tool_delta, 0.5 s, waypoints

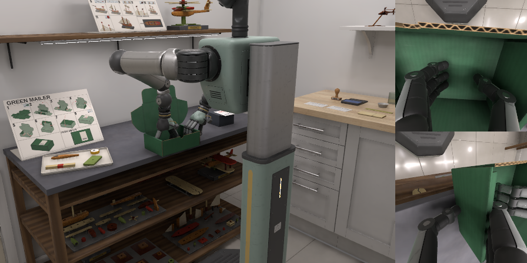R -41 599 1746, -41 86 -32, -65 -52 -56, 8, tips 0 -9 141, 23 16 146, 0 16 146, -23 16 147. L -165 602 1644, 0 100 2, -77 1 -64, 47, tips 0 33 145, 23 -32 147, 0 -32 147, -23 -32 147. Base. Camera 1423, 0 31 95, 100 1 0

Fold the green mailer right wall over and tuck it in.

R500496505500501501501t500500500i500500500m500501500r500501500 L500501507501501500501t500501501i500497500m500500500r500500500 B500500500
